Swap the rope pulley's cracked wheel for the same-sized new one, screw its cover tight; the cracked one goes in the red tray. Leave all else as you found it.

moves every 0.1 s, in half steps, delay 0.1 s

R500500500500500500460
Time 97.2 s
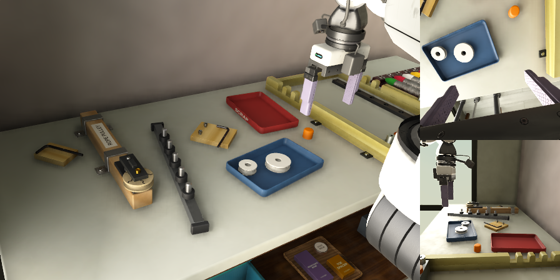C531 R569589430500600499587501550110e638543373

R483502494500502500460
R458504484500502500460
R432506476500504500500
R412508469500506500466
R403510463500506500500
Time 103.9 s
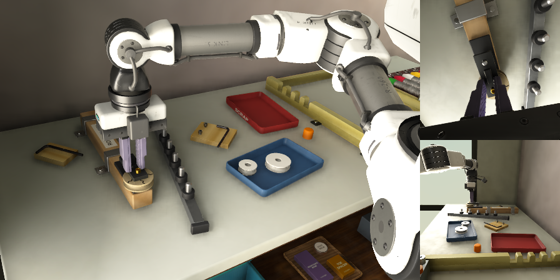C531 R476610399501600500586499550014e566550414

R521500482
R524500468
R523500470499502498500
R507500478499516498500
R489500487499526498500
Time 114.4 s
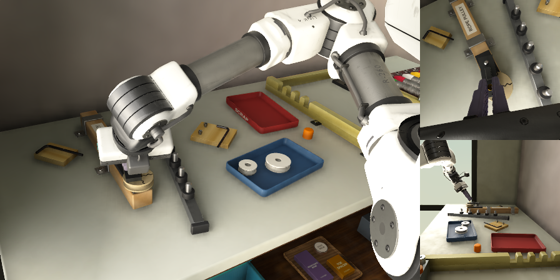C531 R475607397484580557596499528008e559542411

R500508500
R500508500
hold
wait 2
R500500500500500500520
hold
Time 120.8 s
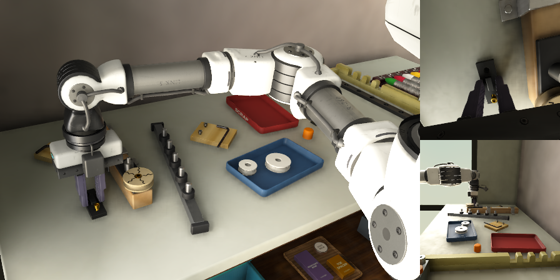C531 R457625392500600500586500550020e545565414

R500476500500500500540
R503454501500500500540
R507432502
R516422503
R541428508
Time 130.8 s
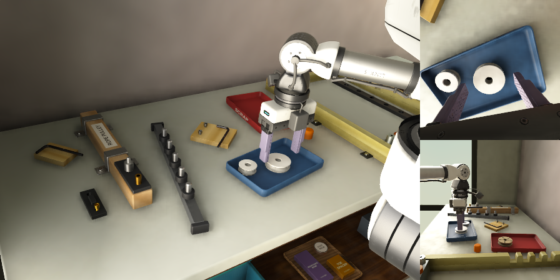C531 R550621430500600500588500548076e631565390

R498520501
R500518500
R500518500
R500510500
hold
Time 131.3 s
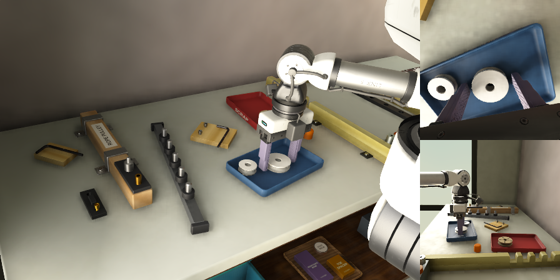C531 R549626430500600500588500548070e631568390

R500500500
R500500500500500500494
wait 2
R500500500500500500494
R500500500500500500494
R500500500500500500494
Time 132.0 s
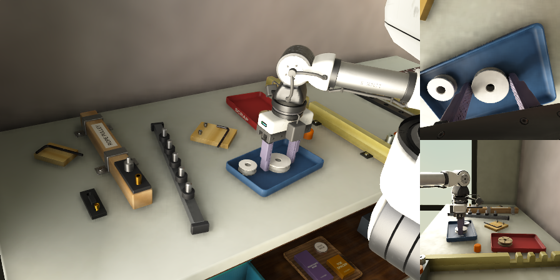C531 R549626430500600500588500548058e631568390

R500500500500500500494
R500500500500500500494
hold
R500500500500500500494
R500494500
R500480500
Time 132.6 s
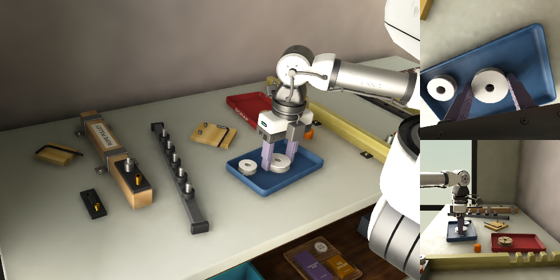C531 R549625430500600500588500548055e631567390

R500470500
R500466500
R497454499503500501500
R492432496503500503500
R474420488506500504500
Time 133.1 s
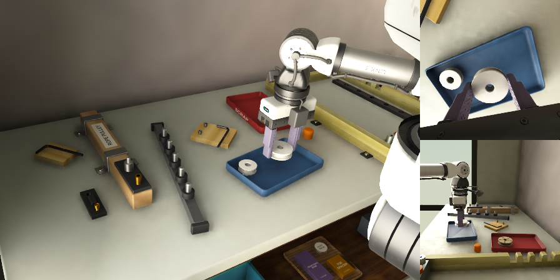C531 R549613430499600502588500548055e630561390

R449422476506500504500
R427442463508498504500
R411470456508498504500
R402490453507498506500
R399498452507500506500
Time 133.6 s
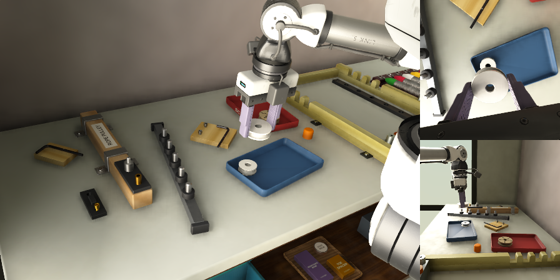C531 R529600420495600509587500549055e619553397

R400500454508500505500
R402500453508498504500
R401500451507498506500
R401500451507500506500
R399500452507500506500
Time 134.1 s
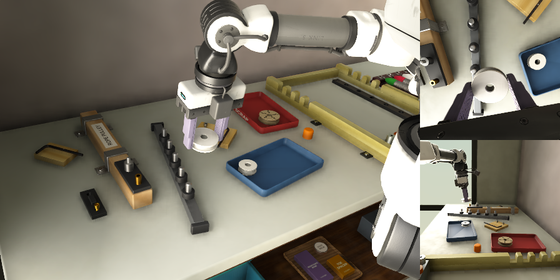C531 R501600407491598516587500549055e596547408

R400502454507498506500
R407514458508498505500
R421532461508500504500
R445540473506500504500
R472538487
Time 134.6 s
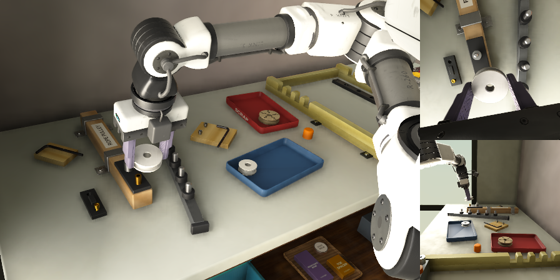C531 R479606397488597522587499550055e572545412

R492528496
hold
R500502500
hold
hold
R502504499502500499500
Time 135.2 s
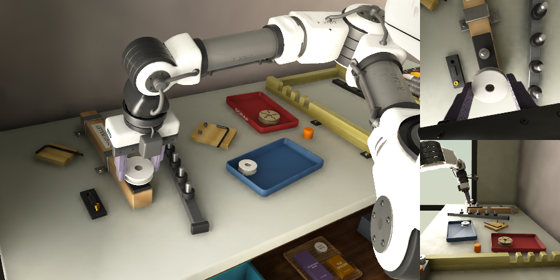C531 R478610396487597522587500550055e570546413

R502506499
R500506500
R500506500
R498506505
R496504508499500498500
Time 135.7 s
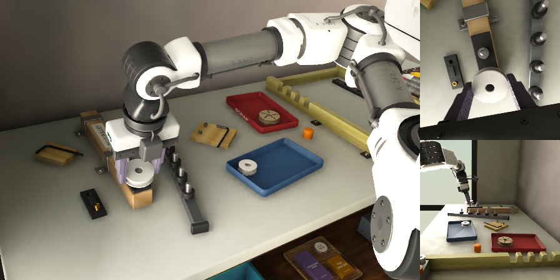C531 R478612396487596523587499550055e570547413

R498502505489500493500
R498504505478500487500
R499508503473500484500
R499510503473500484500
R500510500484500491500
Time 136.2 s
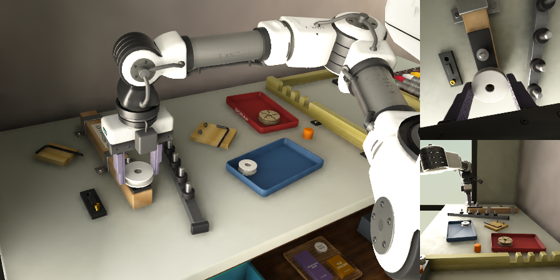C531 R478613397499600503586499550055e566552414

R500512500
R500514500
R500512500
R500508500
hold
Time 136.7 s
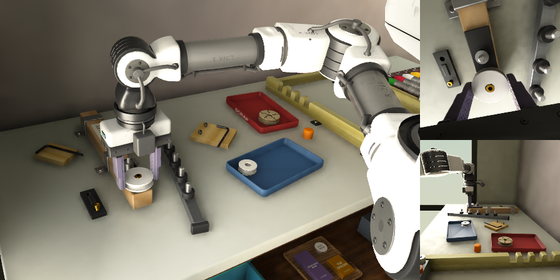C531 R478616397500600501586499550055e566553415

hold
R500502500
R500500500500500500511
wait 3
R501496502
R500478500
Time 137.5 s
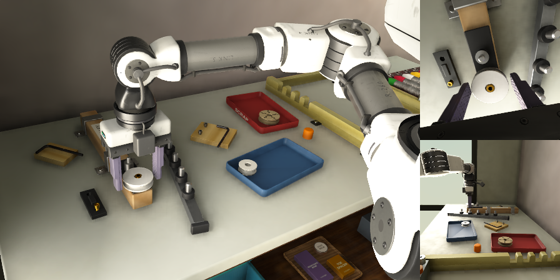C531 R478616397500600501586499550066e566553415

R497460499500500500494
R479448495
R457448493
R431470485
R415502483498500501500
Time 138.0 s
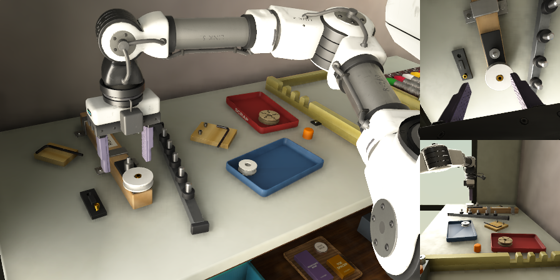C531 R469604395500600501586499550060e557548413

R424542485498500501494
R450568491
R475572496500500500494
R491558499
R497532499501500502496
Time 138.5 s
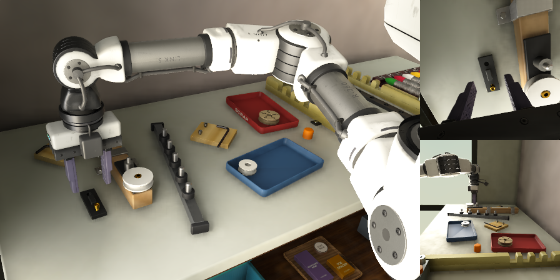C531 R457619393501600500586499550048e544556412

R500510500
hold
hold
R500510500500500500494
R499518498
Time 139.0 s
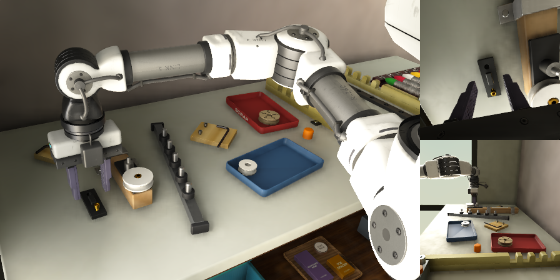C531 R457621393500600500586500550038e545557413

R499522498500500500494
R500518500
R500510500500500500494
hold
R500500500500500500494
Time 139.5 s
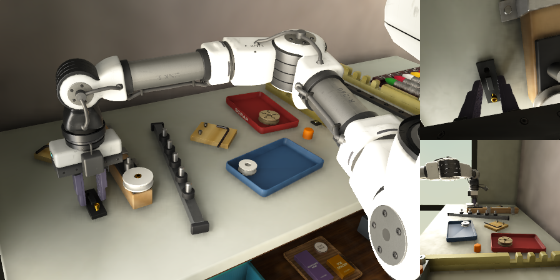C531 R457625392500600500586500550026e544558413

hold
R500500500500500500494
hold
R500500500500500500495
hold
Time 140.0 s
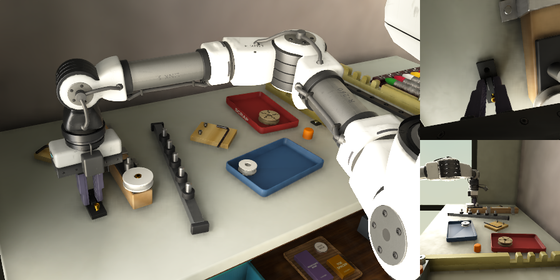C531 R457625392500600500586500550009e544558413

R500500500500500500497
hold
R500498500
R500486500
R500470500
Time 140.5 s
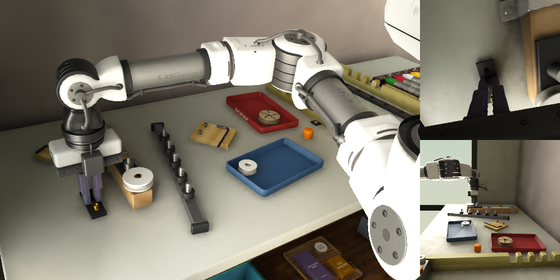C531 R457624392500600500586500550009e544558413

R500462500
R501456502
R508442504
R516428509
R537432520
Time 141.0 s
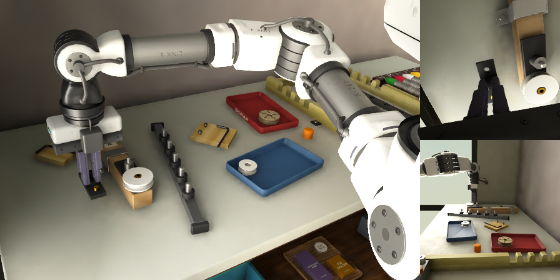C531 R458609393500600501586500550009e547551412

R556448530
R566476535
R564500534
R545516524
R524522512
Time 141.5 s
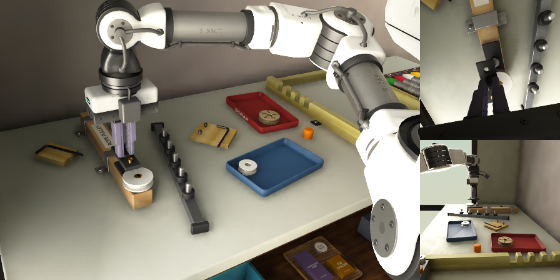C531 R473604401499600500586500550009e563549414

R508516504
hold
hold
hold
R500504500
R500506500500502500500
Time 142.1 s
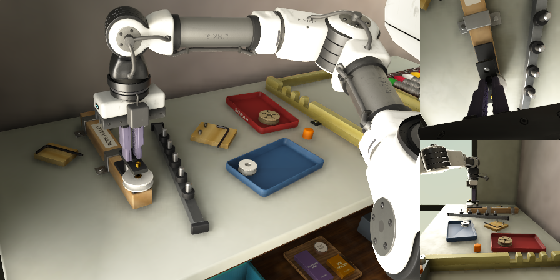C531 R474606402500600500586500550009e564550414

R500508500
R500508500
R500510500
R501510502
R501510502
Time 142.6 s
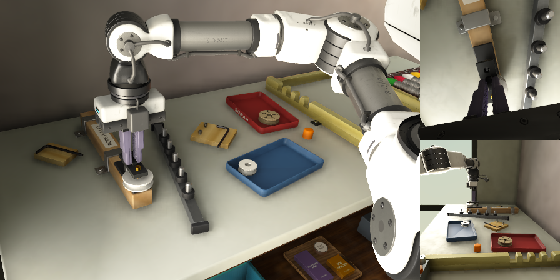C531 R475609402500600500587500550009e564551414

R500510500
R500508500
hold
hold
R500502500
R500500500500500500505
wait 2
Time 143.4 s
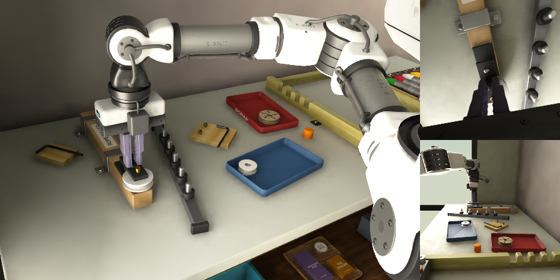C531 R475610402500600500587500550013e564551414

hold
R499500498
R500500487500506500500
R501500474500512500500
R508500469500510500500
R512500464
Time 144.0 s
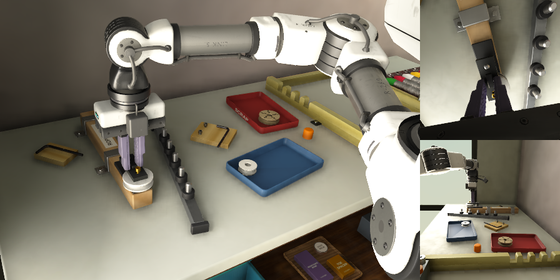C531 R475610399500600501590499545014e564550414

R515500460
R515498465496498501500
R515500484496484501500
R515500501498472501500
R507500519500480500500
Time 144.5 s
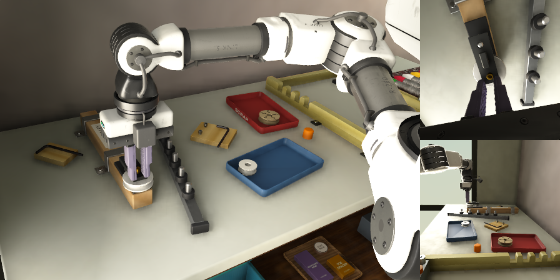C531 R480610393500600500586500551014e568551414

R493500528
R485500533
R485500535500504500500
R484500519502516499500
R483500500502528499500
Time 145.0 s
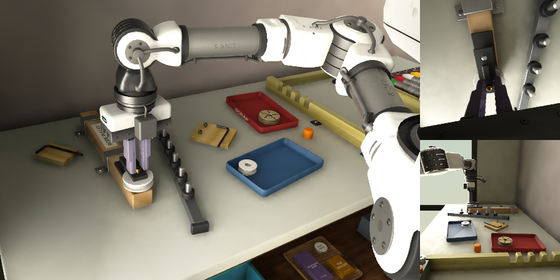C531 R477610399499600499584501554014e566552414

R492500479500520500500
R507500472500508500500
R514500463
R515500465500498500500
R516500481498484501500
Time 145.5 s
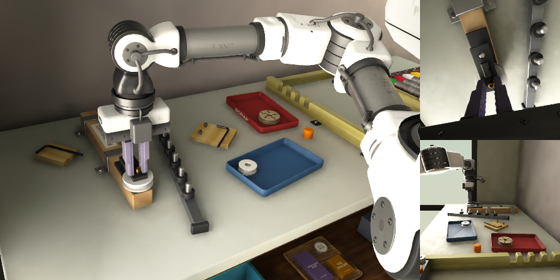C531 R478610394500600501590499544014e566550414

R515500501498472501500
R508500521500480500500
R493500528500492500500
R485500533
R485500533500504500500
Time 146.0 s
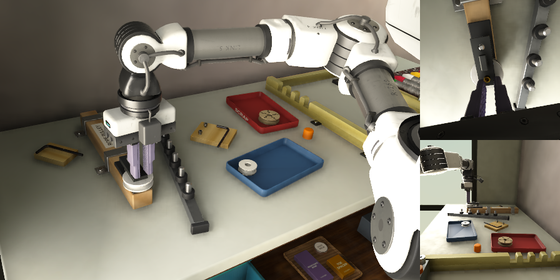C531 R479610396500600500582501557014e567552414

R484500519502518499500
R483500500502528499500
R492500479502520499500
R507500472
R516500462
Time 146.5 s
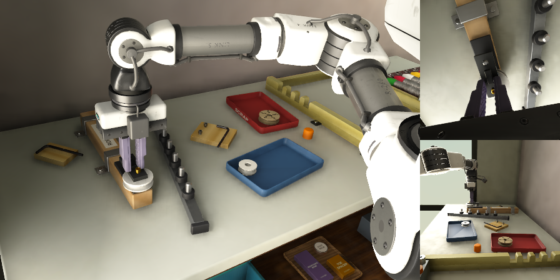C531 R476610398500600501590499544014e565550414

R514500463498498501500
R516500481498484501500
R515500501498472501500
R507500519498480501500
R493500528
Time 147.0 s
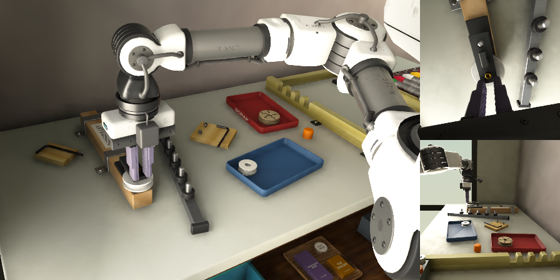C531 R480610394500600501583500555014e568551414

R485500533
R485500533502504499500
R483500517502516499500
R483500500502528499500
R492500479500520500500
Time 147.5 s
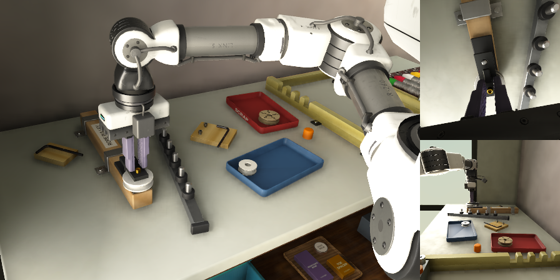C531 R476610399500600500587500550014e564551414

R509500471
R516500462
R514500463498498501500
R515500482498484501500
R515500501498472501500
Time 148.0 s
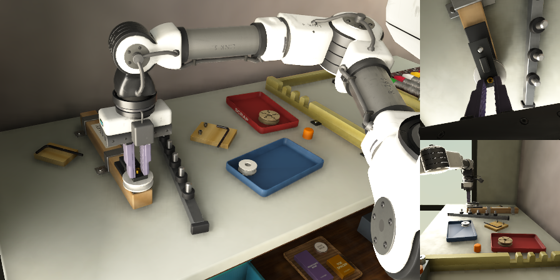C531 R479610393500600500589500546014e567550414

R507500519500480500500
R493500528
R487500533
R487502533500504500500
R485502516500516500500
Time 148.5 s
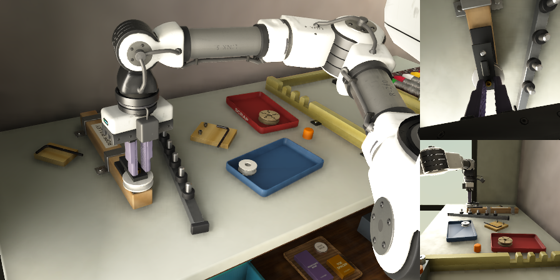C531 R477609398500600500583501556014e567552415

R483500500502528499500
R491500482502520499500
R507500472
R516500462
R516498462498498501500
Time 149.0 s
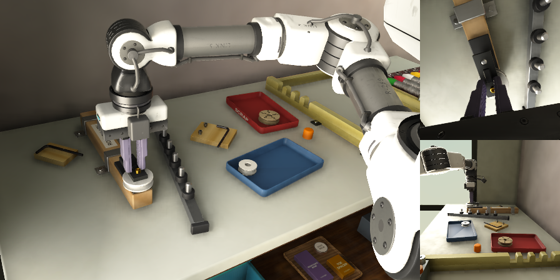C531 R477610396500600501590499544014e566550414

R516500481498484501500
R515500501498472501500
R507500519500480500500
R493500528
R487502533
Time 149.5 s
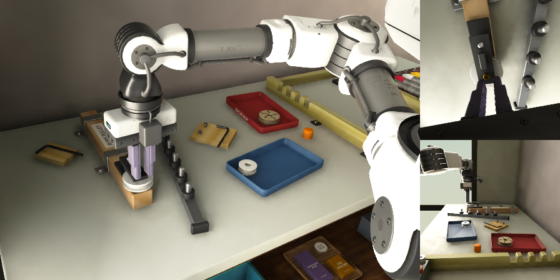C531 R480609395500600500583500556014e568552414

R487502533499504498500
R483500517500516500500
R477502506503528501500
R491504486502522499500
R508500476502506499500
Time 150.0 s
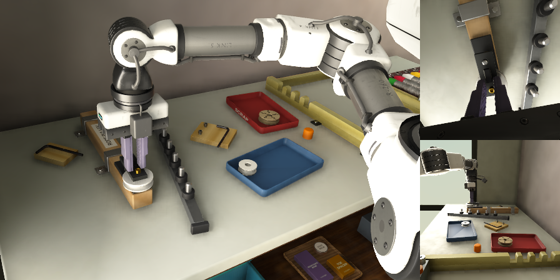C531 R475610399500600500589500545014e564551414

R511498479500484500500
R510498492498472501500
R506500500498478501500
hold
hold
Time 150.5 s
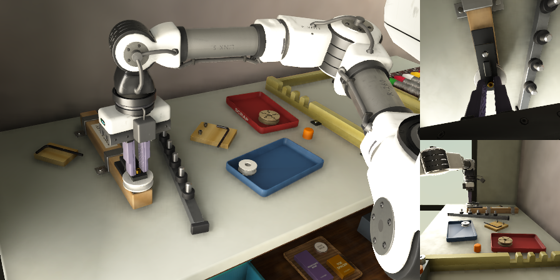C531 R478610396500600500582500557014e566552415

R500500500
R500500500500504500500
R494500496500516500500
R492500490500528500500
R500500483500522500500
R509500473499506503500
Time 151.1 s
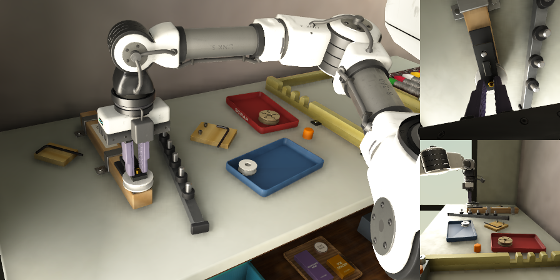C531 R477610396501600501589499545014e565551414

R515498484499486503500
R515498501498472501500
R505500519500478500500
R493502528
R487500533
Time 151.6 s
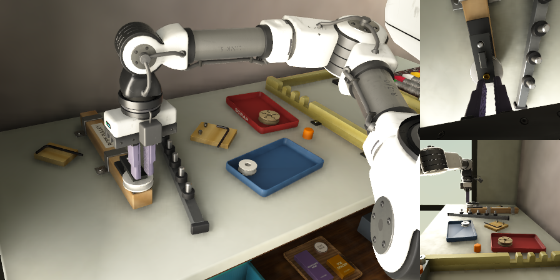C531 R479609395499600500583501556014e568552415

R485500535500504500500
R484502519501518497500
R481502501502528499500
R491500482502522499500
R507500472
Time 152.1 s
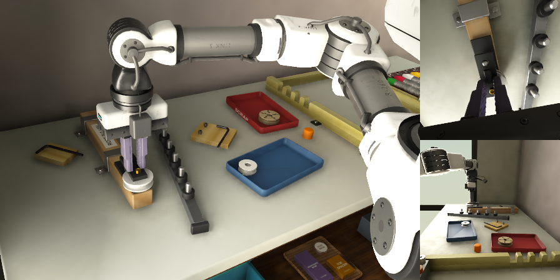C531 R475610399500600500589500545014e564551414

R514500463
R514498463498496501500
R516498481498484501500
R517500500498472501500
R507500519500480500500
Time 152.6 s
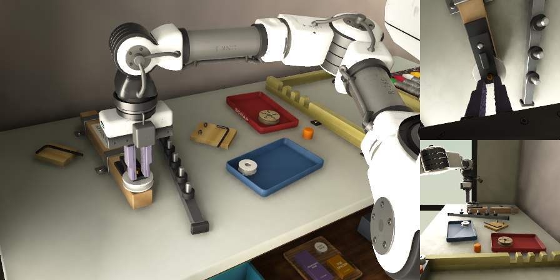C531 R480610393500600500586499551014e568551414

R492500524500490500500
R485500518500484500500
R488502509500472500500
R494502500500478500500
hold
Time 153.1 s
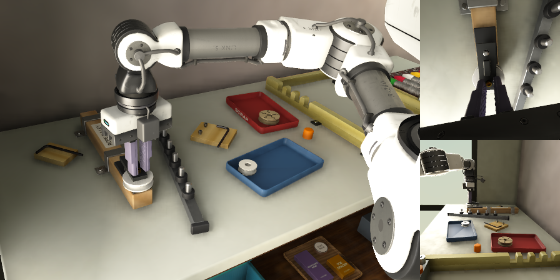C531 R478610397500600500575500567014e566553415

hold
hold
R500498500500496500500
R500498500500490500495
hold
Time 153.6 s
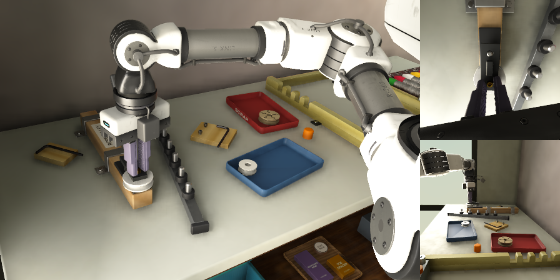C531 R478609396500600500571500570014e566553415

R500500500500498500495
hold
R500500500500500500497
hold
hold
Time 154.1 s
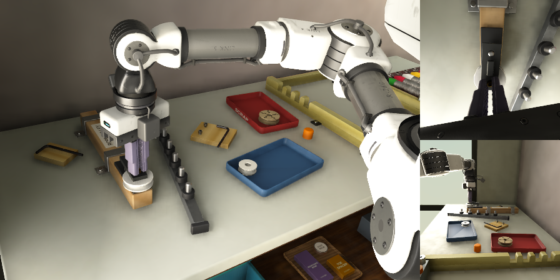C531 R478609396500600500571500571008e566553415

R500500500500500500497
R500500500500504500500
R500500500500526500500
R500500500500548500500
R500500500500560500500
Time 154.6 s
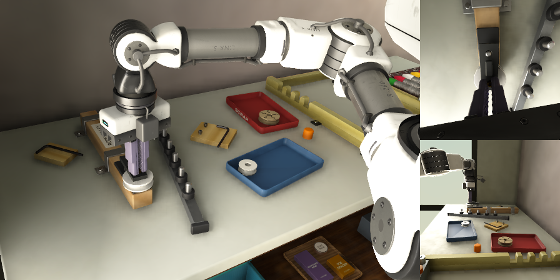C531 R478609396500600500582500557007e566552415

R500500500500562500500
R500500500500562500500
R500500500501558502506
R500500500501538502500
hold
